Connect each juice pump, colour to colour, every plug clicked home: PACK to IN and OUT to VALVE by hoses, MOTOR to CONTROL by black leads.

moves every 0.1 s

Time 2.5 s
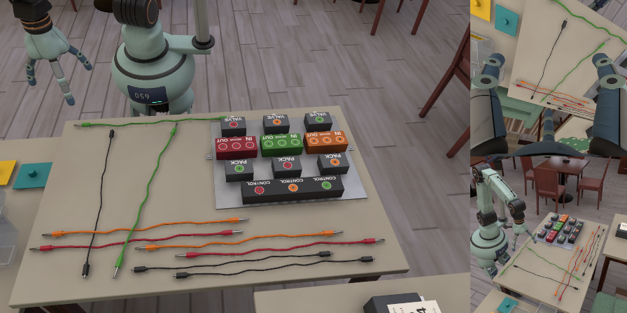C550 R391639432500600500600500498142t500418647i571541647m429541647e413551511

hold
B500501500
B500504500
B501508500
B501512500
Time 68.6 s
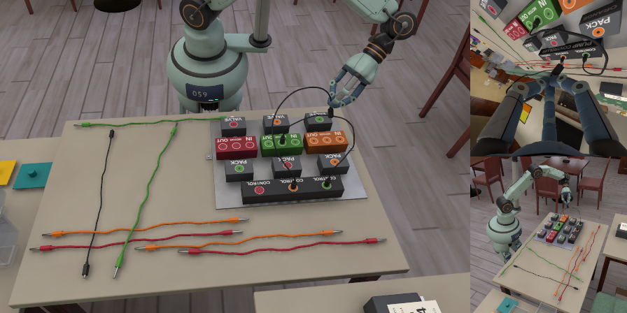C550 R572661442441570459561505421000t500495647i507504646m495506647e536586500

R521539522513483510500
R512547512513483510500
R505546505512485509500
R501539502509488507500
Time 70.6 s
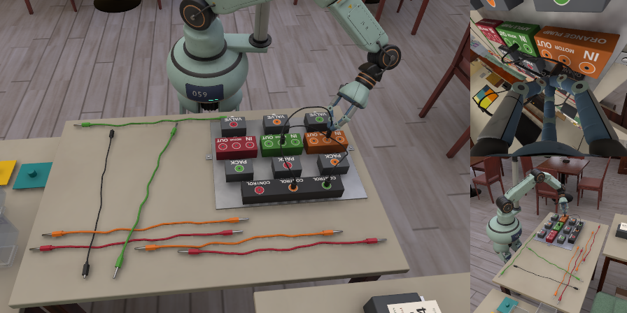C550 R579691448446570453580525446000t500495647i507504646m495506647e545598501

R500504500
R500503500
R500502500i493496496
R500502500i492495495
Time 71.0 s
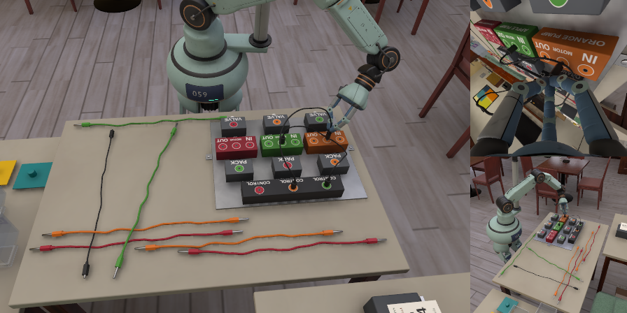C550 R579693448446570452580525446000t500495647i507504646m495506647e546599501

R500502500
R500502500
R500503500
R500504500
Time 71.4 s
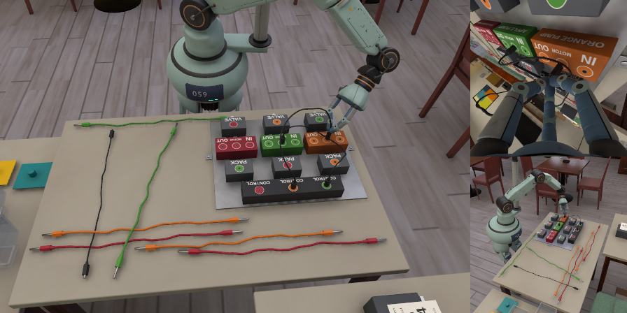C550 R579694448446570452580525446000t500495647i507504645m494506647e546599501

Rt500510494i491494494m512491491
Rt500512494i489493493m514489490
Rt500513492i487492491m516488488
Rt500515492i485491490m518487487
R500502499501500499500t500516490i483490488m520486485
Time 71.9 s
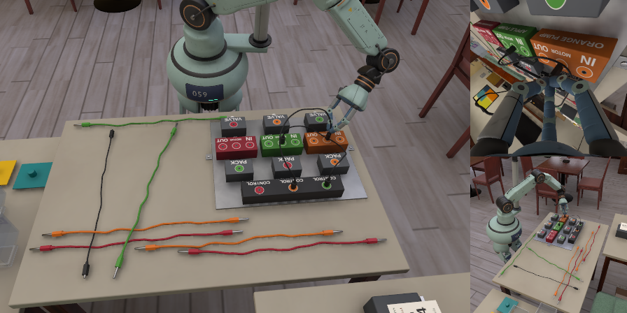C550 R579694448446570452580525446000t500496647i507504645m495506647e546600500

R499501499505500494500t500515491i485491490m518487486
R498500499509500489500t500514492i486491491m517488487
R497500498512500487500t500510495i491494495m512491492
R498500498513500487500t500507496i494496497m509492494
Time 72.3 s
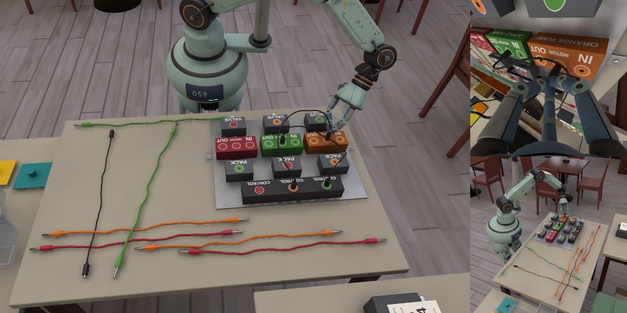C550 R578694448456581461583521449000t500496647i507504645m495506647e541593498

R498500499512500487500t500508496i493495496m510492493
R498500499512500486500i493496496m510492494
R498500499512500486500i492495495m511492493
R497500498512500486500t500510495i491494495m512491492
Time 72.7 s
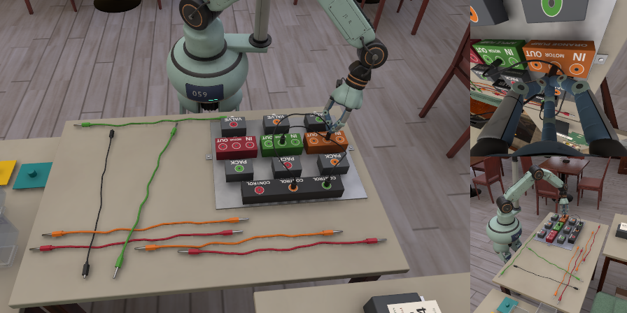C550 R578693448473593476587512452000t500495647i507504646m494505647e532585495

R497501498512500487500i490494494m513490491
R498501498512500487500t500511494i489493493m514490490
R499501499508500491500i488493493m515489490
hold
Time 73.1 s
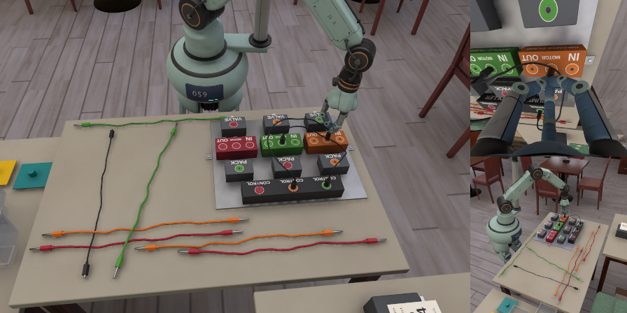C550 R577693448489599490588505453000t500495647i507504645m495505647e525581491

hold
hold
Rt500512494
hold
